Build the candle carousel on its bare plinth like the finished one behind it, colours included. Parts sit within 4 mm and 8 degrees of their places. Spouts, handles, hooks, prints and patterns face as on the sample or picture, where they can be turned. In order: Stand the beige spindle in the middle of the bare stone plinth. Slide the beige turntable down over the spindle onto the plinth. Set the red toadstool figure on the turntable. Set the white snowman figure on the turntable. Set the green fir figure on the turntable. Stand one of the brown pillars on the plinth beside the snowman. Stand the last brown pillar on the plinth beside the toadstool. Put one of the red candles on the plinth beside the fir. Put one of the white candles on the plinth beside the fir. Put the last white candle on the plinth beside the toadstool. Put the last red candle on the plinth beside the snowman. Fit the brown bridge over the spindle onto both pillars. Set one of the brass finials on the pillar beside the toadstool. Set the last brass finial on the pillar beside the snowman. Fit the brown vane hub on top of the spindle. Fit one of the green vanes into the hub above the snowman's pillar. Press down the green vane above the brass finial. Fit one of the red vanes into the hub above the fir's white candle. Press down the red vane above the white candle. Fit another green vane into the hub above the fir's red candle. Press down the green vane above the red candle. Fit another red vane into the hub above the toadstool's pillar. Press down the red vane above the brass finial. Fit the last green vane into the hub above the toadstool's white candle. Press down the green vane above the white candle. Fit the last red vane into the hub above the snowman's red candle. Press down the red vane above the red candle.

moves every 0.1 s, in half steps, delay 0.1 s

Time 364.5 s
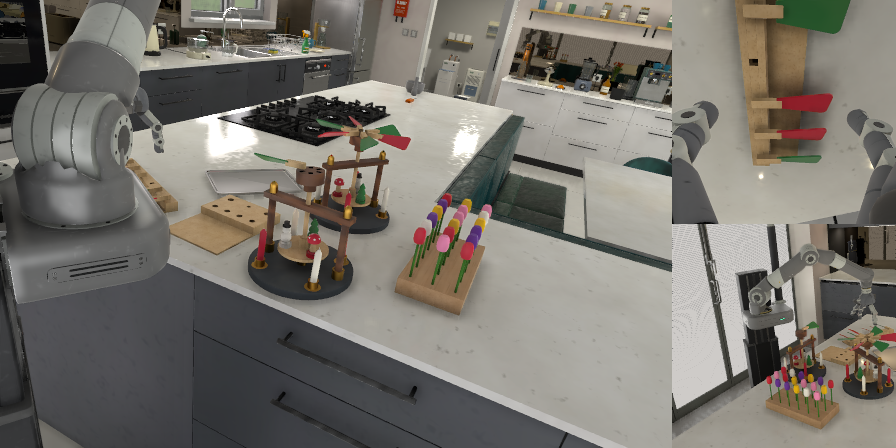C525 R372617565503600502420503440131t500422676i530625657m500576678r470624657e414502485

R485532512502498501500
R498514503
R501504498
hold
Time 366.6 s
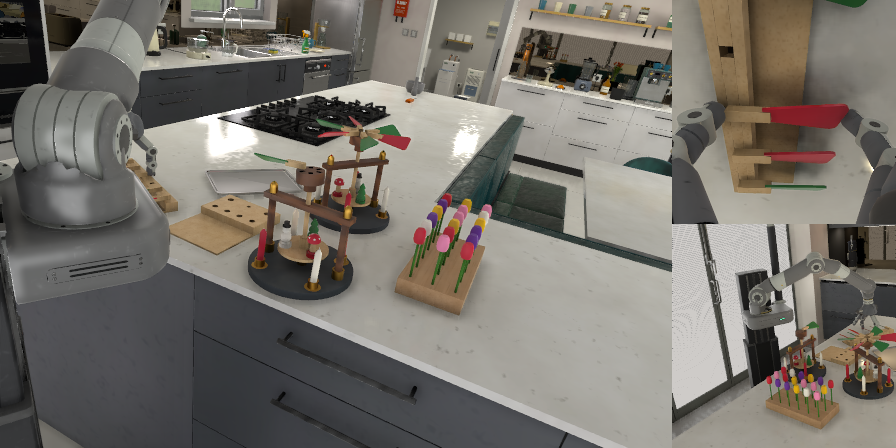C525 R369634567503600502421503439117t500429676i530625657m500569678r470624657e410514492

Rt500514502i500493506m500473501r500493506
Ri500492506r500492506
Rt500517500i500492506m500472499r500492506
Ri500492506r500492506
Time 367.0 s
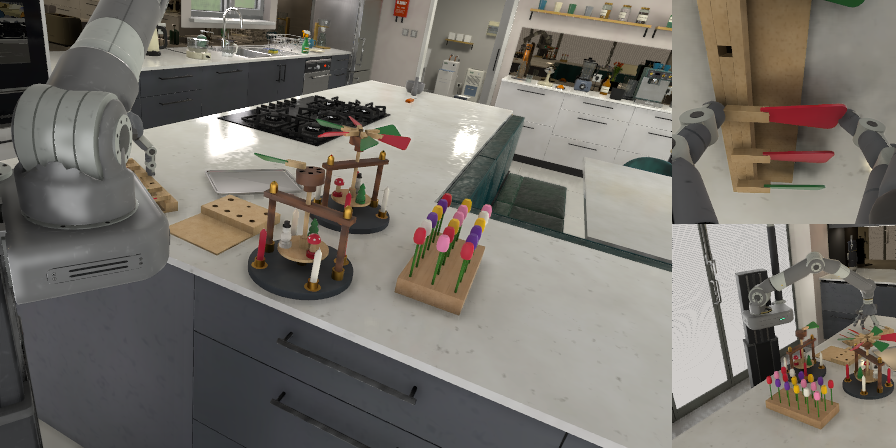C525 R368634567502600502421503439113t500430677i530615665m500566678r470615665e410514492

Ri500492505r500492505
Rt500516501i500492505r500492505
R502498501i500492505r500492505
R502486501i500492505r500492505
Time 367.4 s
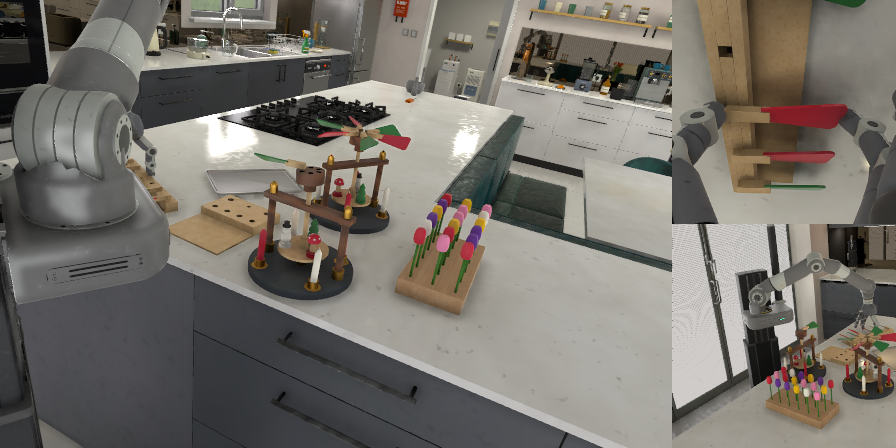C525 R369634567502600502421503439113t500430676i530607670m500566678r470606671e410514492

R500472500i500493504r500493504
R498452499
R502438497
R518426490500508500500
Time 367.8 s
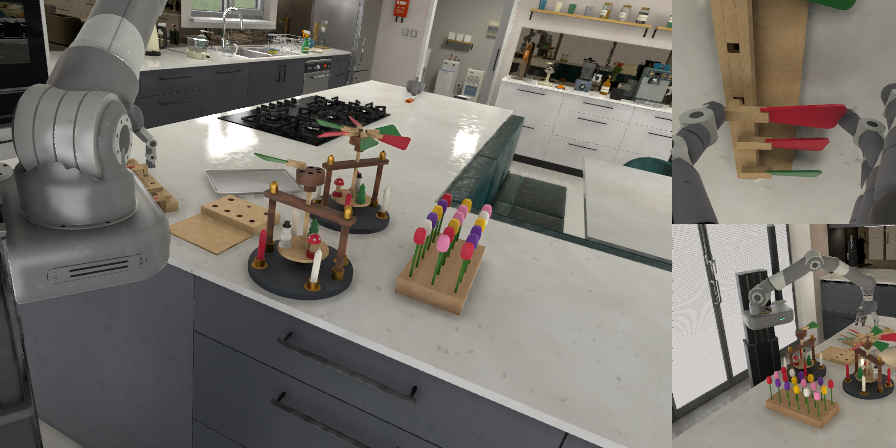C525 R369626567502600503421503439113t500430676i530599675m500566678r470599675e410511491

R536422480500520500500
R554424471502530501500
R566430464502538501500
R574436462500542500500
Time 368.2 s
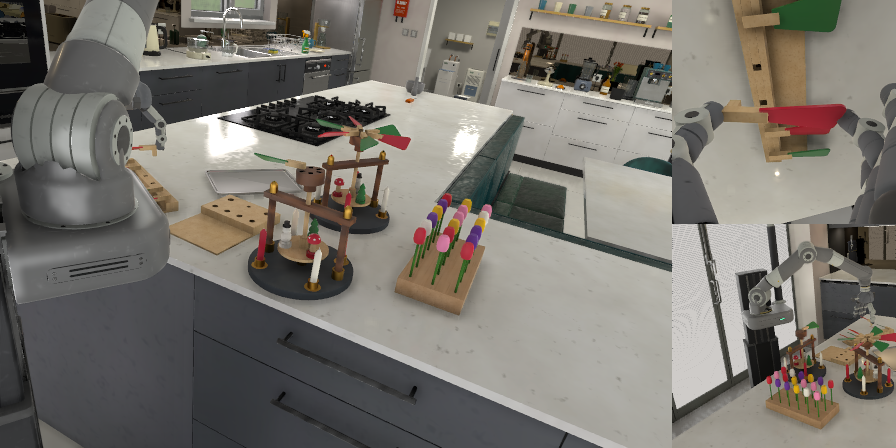C525 R378610562502600504411504454113t500429676i530599675m500565678r470599675e415498483

R578442459498544499500
R579446458499544502500
R583448455499544502500e520448439
R584450457500546500500
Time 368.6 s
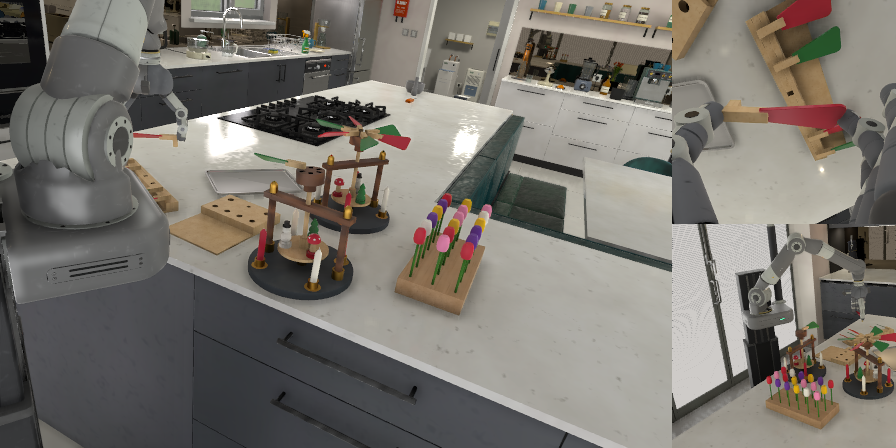C525 R395597553502600504401503486113t500429676i530599675m500565678r470599675e422484470

R584454457500548500500
R584458457498546499500
R587458456498546499500
R586460455501546498500
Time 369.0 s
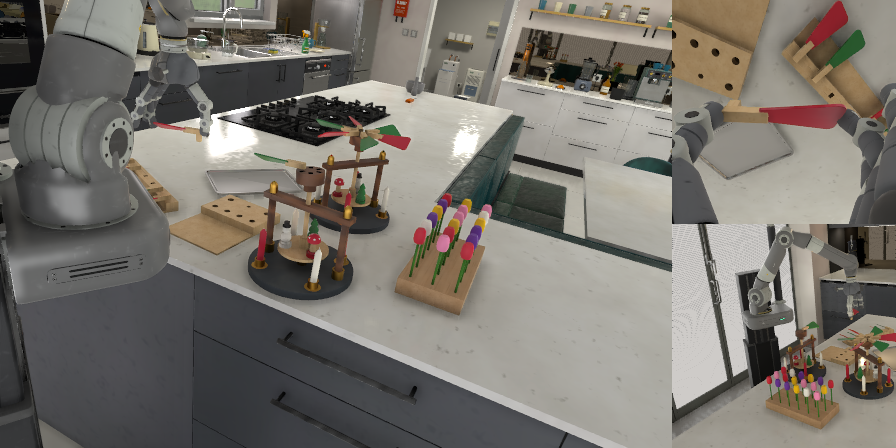C525 R414587544504600503402503522113t500429676i530599675m500565678r470599675e426474456

R587462453501546498500
R588462454498548499500
R590464455498548499500
R590468455498546499500
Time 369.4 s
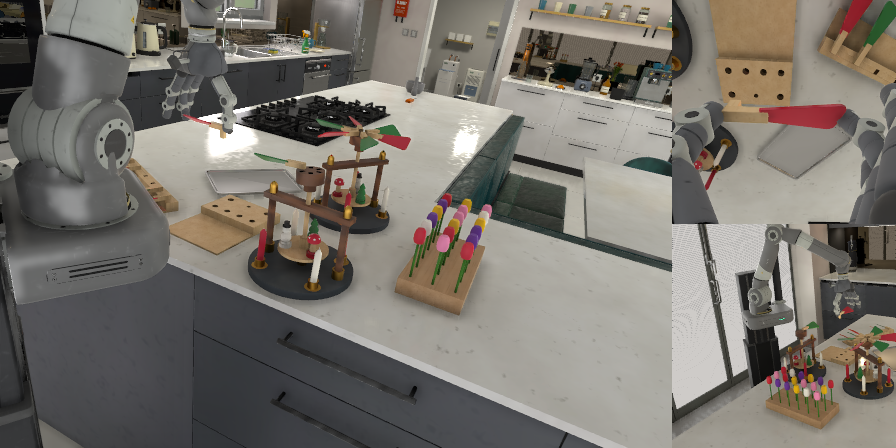C525 R434578533505600503417503556113t500429676i530599675m500565678r470599675e428468443

R589470453498546499500
R589472453501546498500
R589472453501544498500
R589474453499544497500
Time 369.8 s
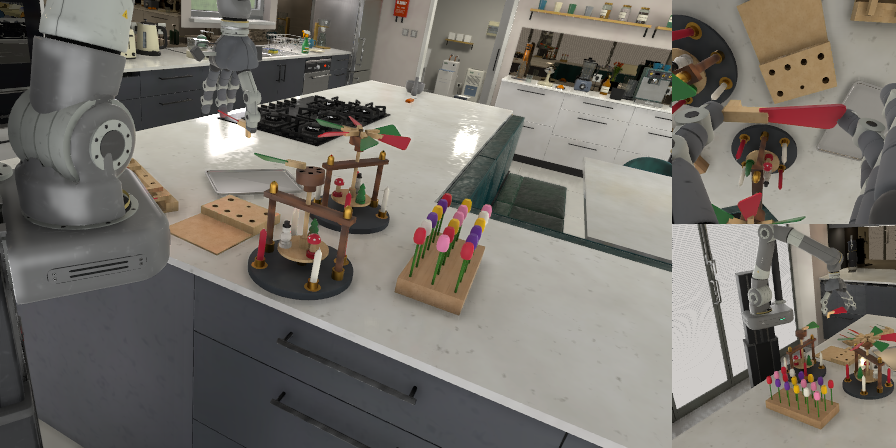C525 R454571523506600501442502581113t500429676i530599675m500565678r470599675e429464434

R591478454499544497500
R593484455498544499500
R594488453498542499500
R592494452499540497500
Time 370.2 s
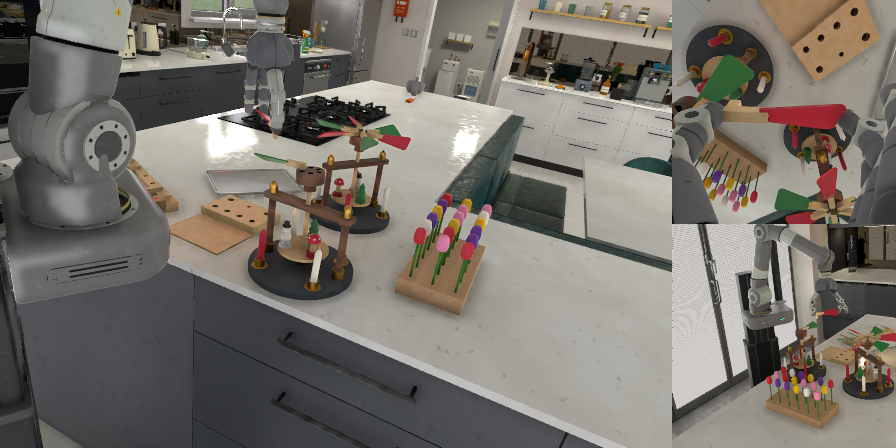C525 R474567512507600499473503596113t500429676i530599675m500565678r470599675e431463429

R589502453499536497500
R581516459498526499500
R565530468498514499500
R539534480501506498500
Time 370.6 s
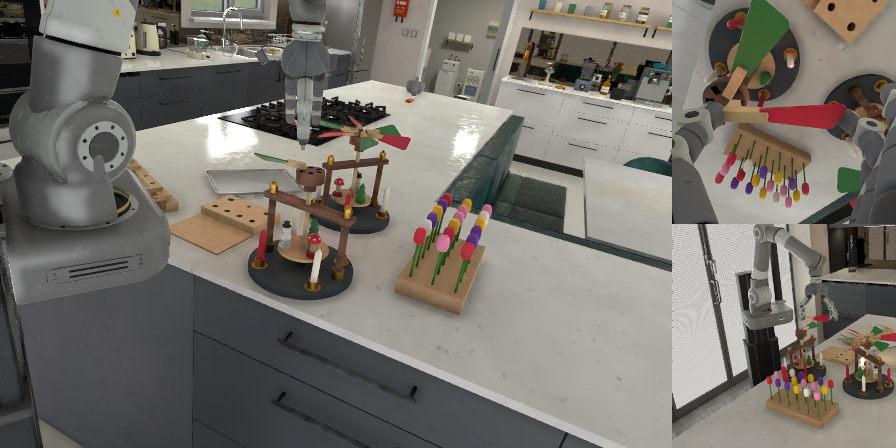C525 R493569503507600497496503600113t500429676i530599675m500565678r470599675e435464429

R515530491501502498500
R504516498
hold
hold
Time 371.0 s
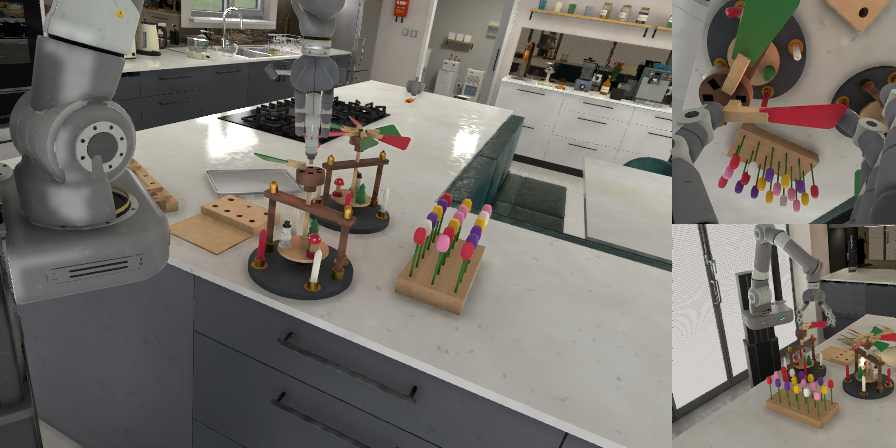C525 R497574501507600497498503600113t500429676i530599675m500565678r470598675e437465431

hold
hold
hold
R498502503498500499500
R498504506497500498500
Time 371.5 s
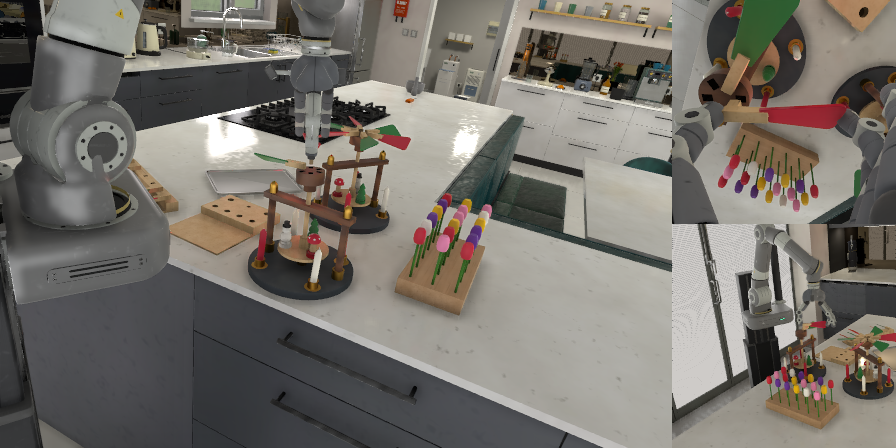C525 R497574501508600497498503600113t500429676i530599675m500565678r470598675e437465431

R498506506
R501506503
R501508498
R501510498
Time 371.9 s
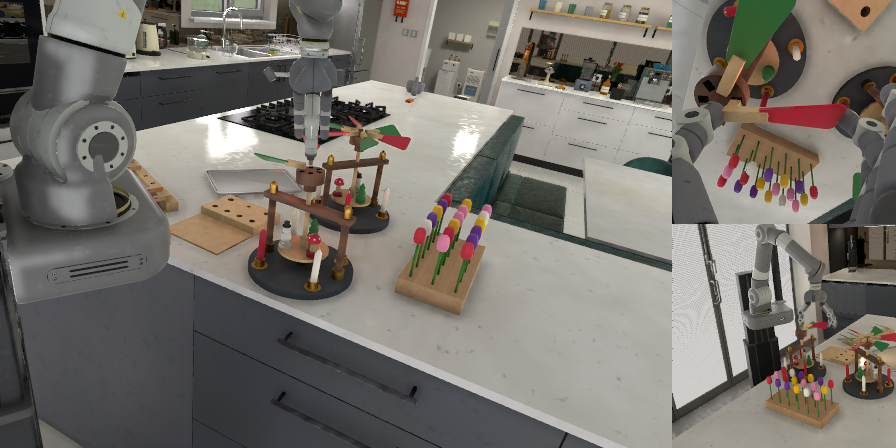C525 R497575502509600495498505600113t500429676i530599675m500565678r470598675e438465433

R502510501498500503500
R503510502496502507500
R504510500497502505500
R503512499498500503500
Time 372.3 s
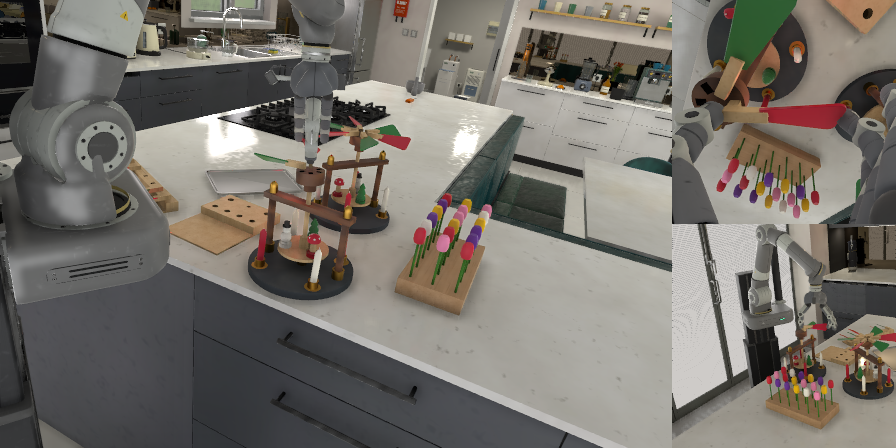C525 R497578502506600494498506600113t500429676i530599675m500565678r470598675e440466435

R501512498
R503512499
R502508501500500500500
R500504500
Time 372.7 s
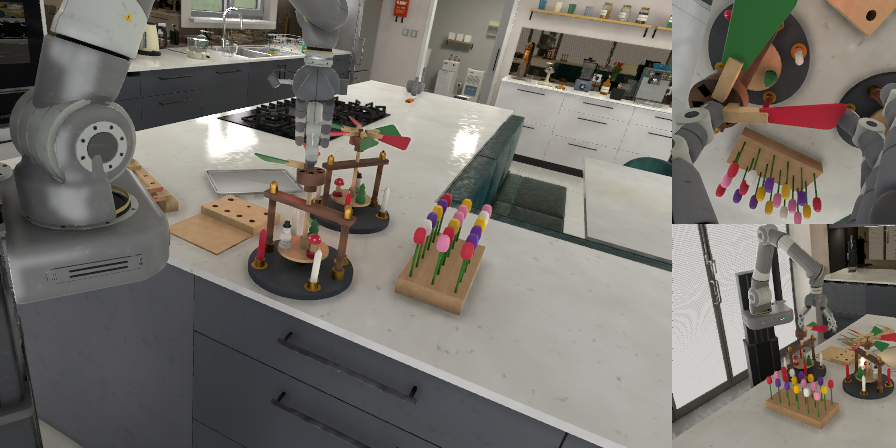C525 R497580502505600492498508600113t500429676i530599675m500565678r470598675e441467436

hold
hold
Rt500513501i500499500m500480500r500499500
R500500500t500504501m500493501
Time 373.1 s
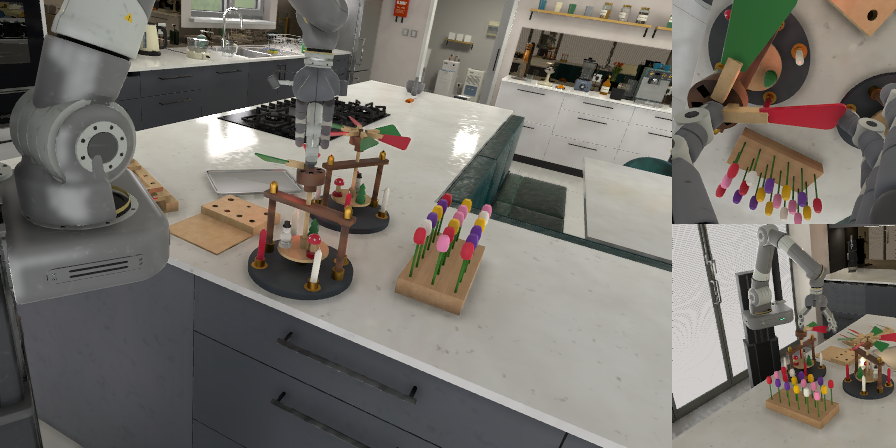C525 R497580502505600492498508600113t500429676i530598675m500565678r470598675e441467437

Rt500499500i500501500m500501500r500501500
Rt500498500i500501500m500502500r500501500
Rt500497500m500503500
R501498498t500496501m500503500
R500494500m500503500
R499490502t500497500i500511493m500507500r500512493
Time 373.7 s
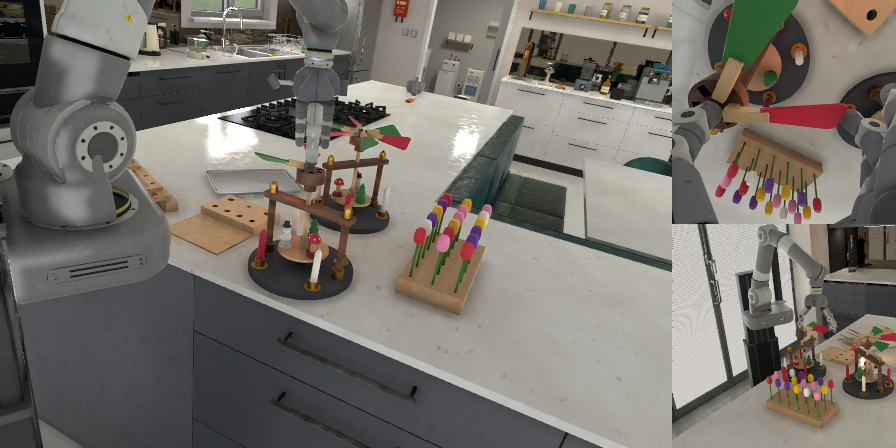C525 R497580502505600492498508600121t500424676i530599675m500569678r470599675e441467436

R500484504502500501500i500515491r500515491
R500480507505500503500i500516490m500505500r500515490
R500478512508500503500i500514490r500512491
R499478516510500504500r500511491
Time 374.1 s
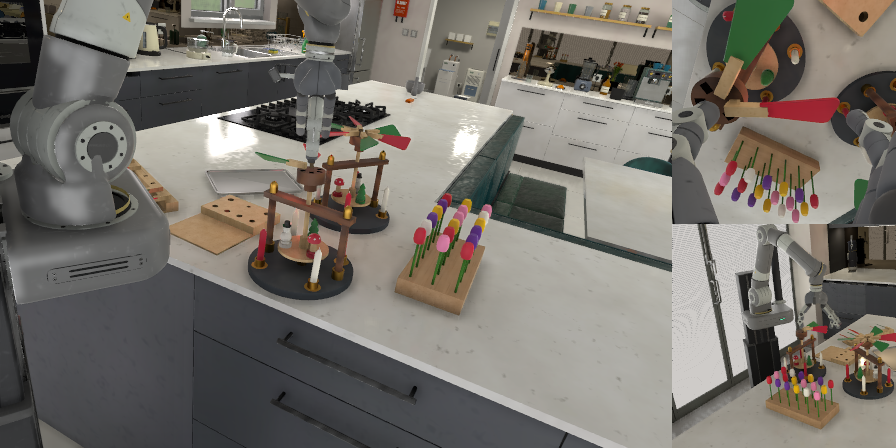C525 R497576503503600495498505600130t500423676i530615665m500576678r470613666e441467435

R499484521511498505500i500506495r500509492
R499490523511498505500i500505495r500506495
R500496522
R499500516t500499500i500503497
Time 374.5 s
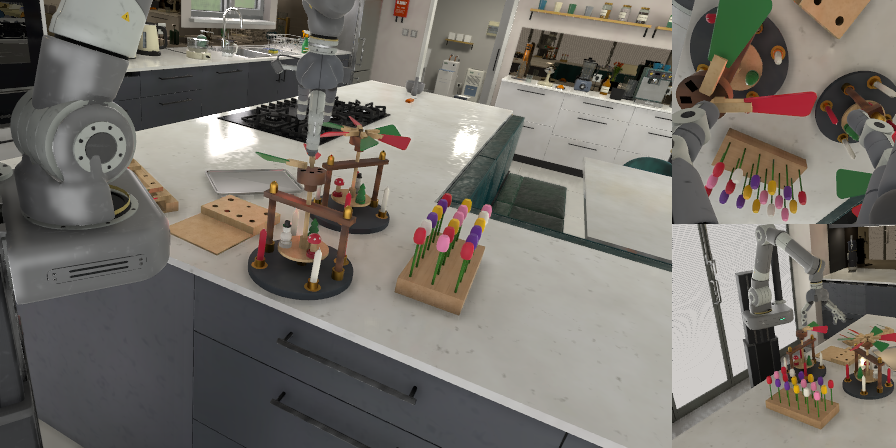C525 R497573508500600503497497600130t500422676i530621660m500576678r470624657e441466434

R499502509i500505496
hold
hold
R504504505502500501500i500501499
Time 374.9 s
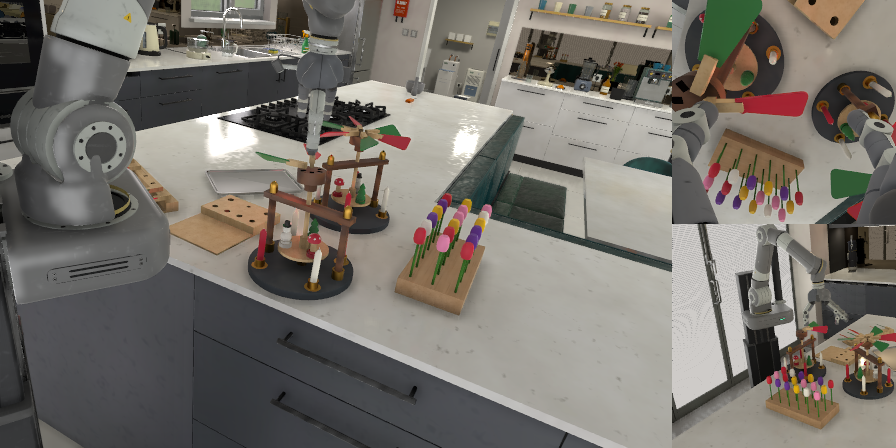C525 R497573510500600503497497600131t500421676i530624657m500576678r470625657e441467435

R506510509
R506514506
R503514502
R502516497
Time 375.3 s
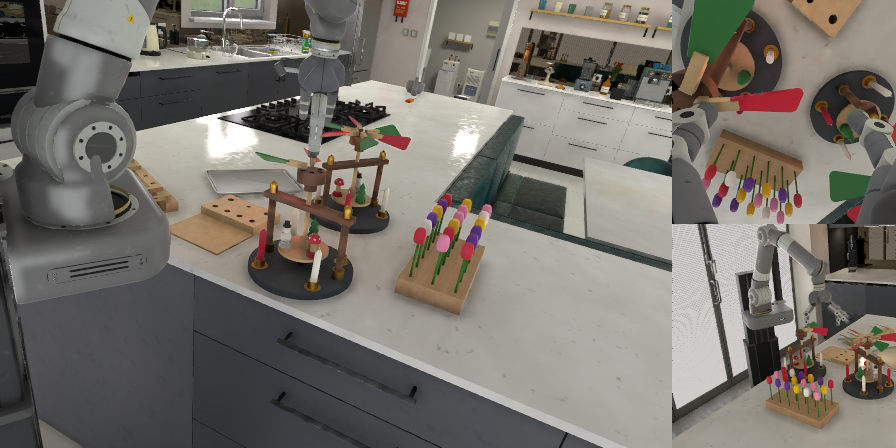C525 R498575511500600503497497600132t500421676i530625657m500576678r470625657e443468436

R503520495t500501500
R502522497502500501500
R501522498t500502500
R500526500t500504501
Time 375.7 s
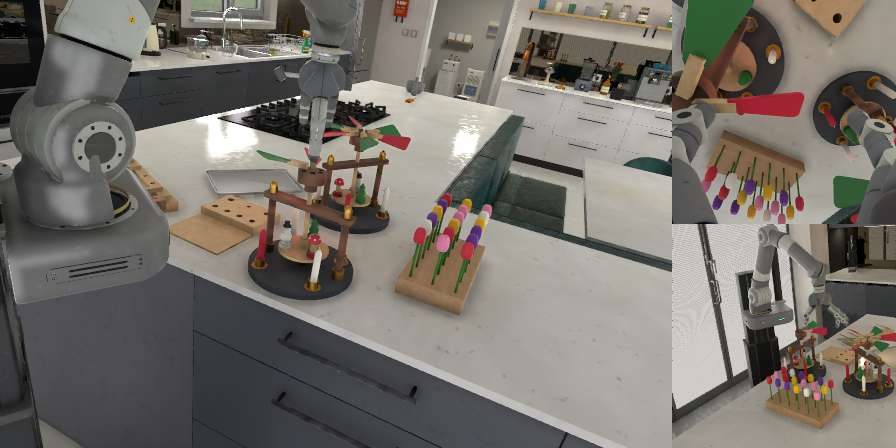C525 R498577510500600501497499600134t500418675i530625657m500576678r470624657e444468438

R501526503
R500524500t500507502
Rt500509503
Rt500510503
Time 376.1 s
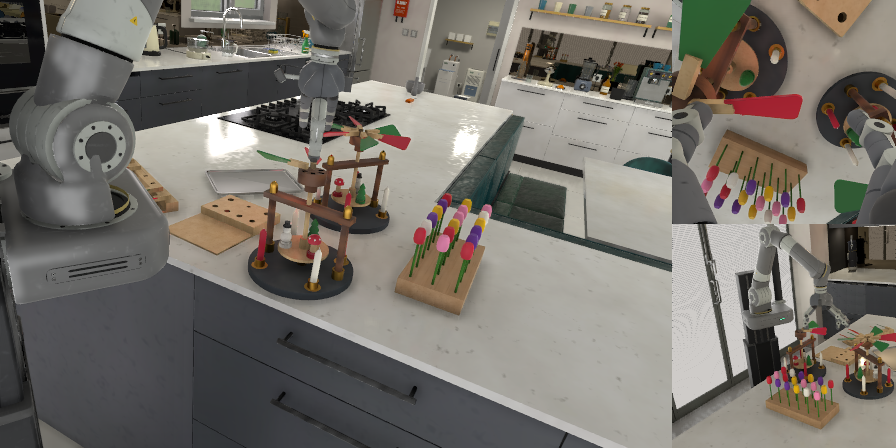C525 R498578511500600498497502600136t500416674i530625657m500576678r470624657e444469440

Rt500511503
Rt500511503
R499516497t500512504
R500512496t500512504
R502508494t500511503
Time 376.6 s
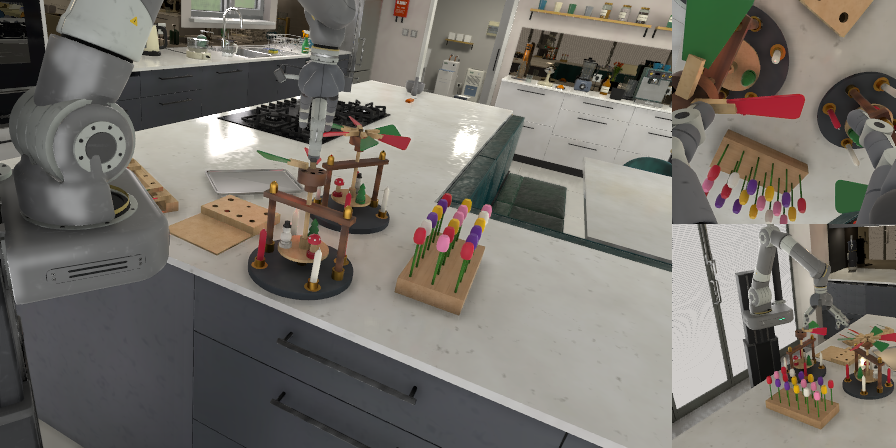C525 R498578511500600497497503600134t500419675i530625657m500576678r470624657e444469440

R500504493t500510503
R499494494t500508502
R499482497t500505501
R493466500507496500500t500502500
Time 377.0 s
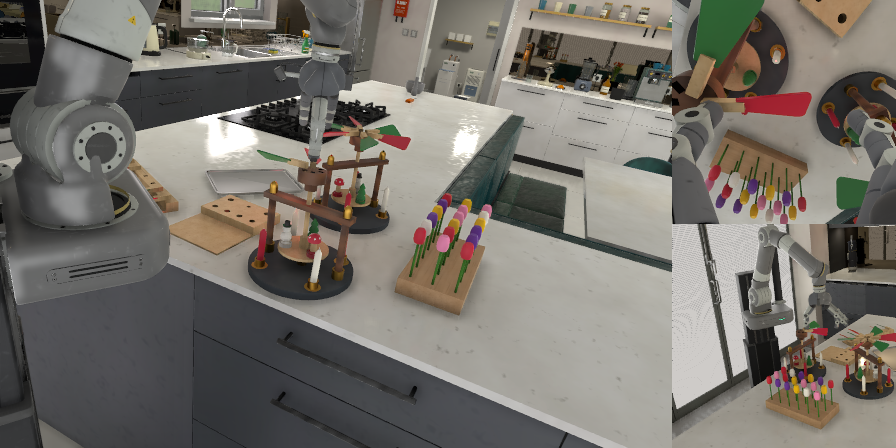C525 R498577510500600500497500600125t500427678i530625657m500576678r470624657e443468438

R481458504504488500500t500495499
R456468513502472501500t500493498
R434486522500458500500t500493498
R416500527498446499500
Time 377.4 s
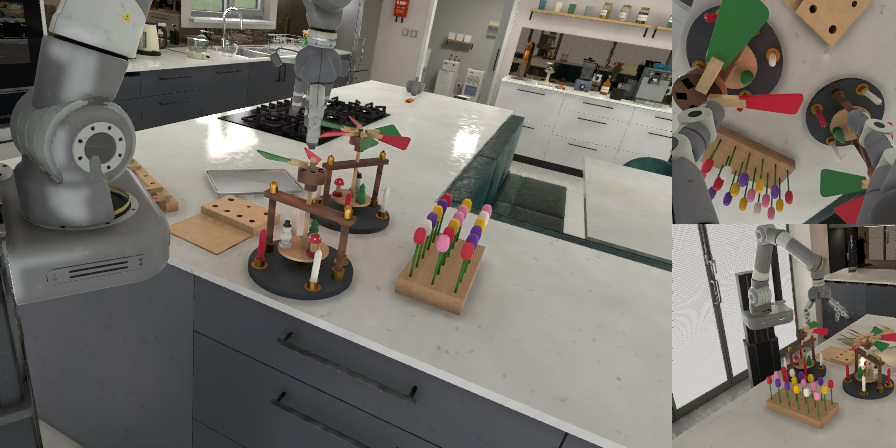C525 R493570511499600503486497599127t500426677i530625657m500576678r470624657e440466434

R405510530498438499500
R401518532500436500500
R400522531499438502500
R400526531498438499500
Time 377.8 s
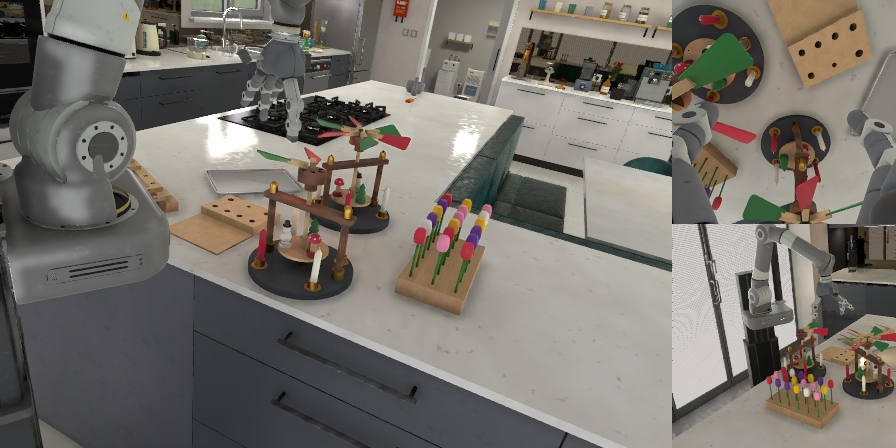C525 R473571517499600502444498583131t500422676i530625657m500576678r470624657e436465433

R400530531498438499500
R400534531500440500500e484506525
R401536532500440500500
R402538530501440498500
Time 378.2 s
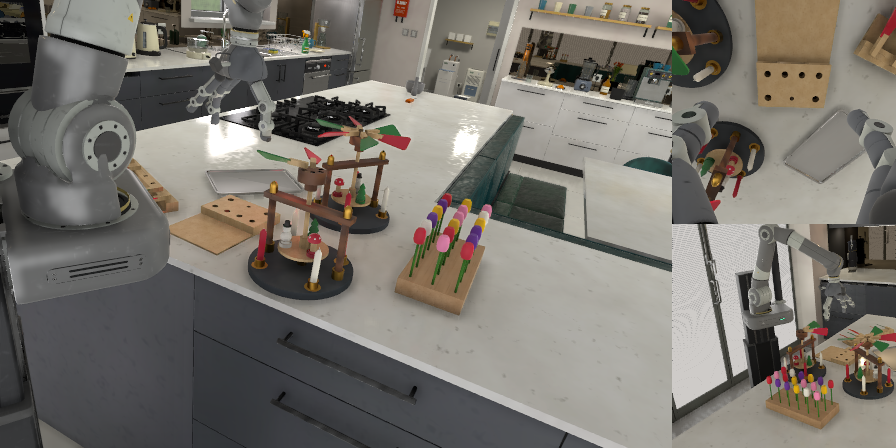C525 R451578524500600500412500547131t500422676i530625657m500576678r470624657e432466437

R404540529501442498500
R404542529500444500500
R405542530500446500500
R408546529501448498500
